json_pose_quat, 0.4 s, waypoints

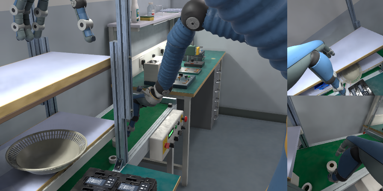R 846 -383 847, 29 37 -88, 78 -63 -1, 61, tips 26 15 198, 26 134 200, 11 70 120, -18 65 106. L 748 137 1396, 0 0 -100, -100 0 0, 154, tips 26 17 196, 37 -167 198, 7 -168 200, -22 -169 194. Camera 222 790 1509, 37 -86 -35, -92 -39 -2
{"right": {"position": [0.846, -0.383, 0.847], "rotation": [0.109, -0.875, -0.419, -0.217], "gripper": 0.061, "thumb": [0.026, 0.015, 0.198], "index": [0.026, 0.134, 0.200], "middle": [0.011, 0.070, 0.120], "ring": [-0.018, 0.065, 0.106]}, "left": {"position": [0.748, 0.137, 1.396], "rotation": [0.000, -0.707, 0.707, 0.001], "gripper": 0.154, "thumb": [0.026, 0.017, 0.196], "index": [0.037, -0.167, 0.198], "middle": [0.007, -0.168, 0.200], "ring": [-0.022, -0.169, 0.194]}}

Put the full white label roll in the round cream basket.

{"right": {"position": [0.853, -0.378, 0.849], "rotation": [0.106, -0.874, -0.422, -0.218], "middle": [0.011, 0.070, 0.119]}, "left": {"position": [0.747, 0.137, 1.396]}}
